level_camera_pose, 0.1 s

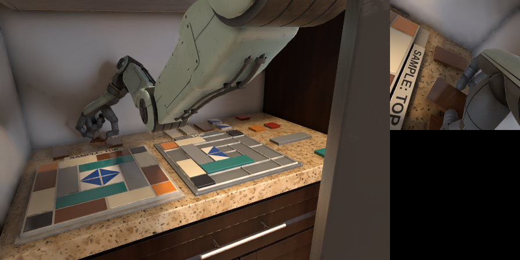R -342 307 842, -2 100 0, -99 -2 -13, 25, tips 22 25 130, 22 86 131, 8 53 80, -14 50 71. Base. Camera 341, -1 32 95, 100 3 0
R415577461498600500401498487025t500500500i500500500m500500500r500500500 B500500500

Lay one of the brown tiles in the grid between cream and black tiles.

R425576461497600498400497501010t501509497i502489496m500500497r500501498
